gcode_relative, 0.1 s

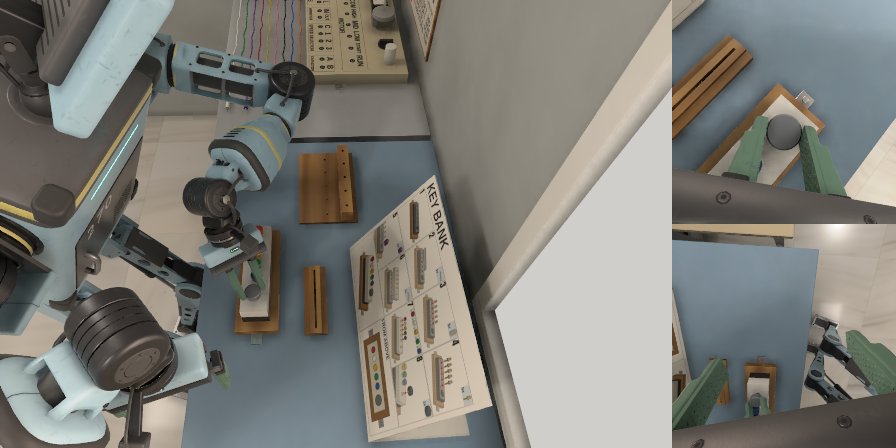R 395 -331 304, 0 -1 -100, -87 -50 0, 110. L 389 -79 107, 35 -36 -87, -72 -69 -1, 31. Base. Camera 609 -436 920, -9 55 -83, 98 19 2

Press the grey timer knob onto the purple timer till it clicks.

T2 G91 G1 X-0.1 Y0.0 Z-2.7 A0.0 B0.0 C0.0 S0.1
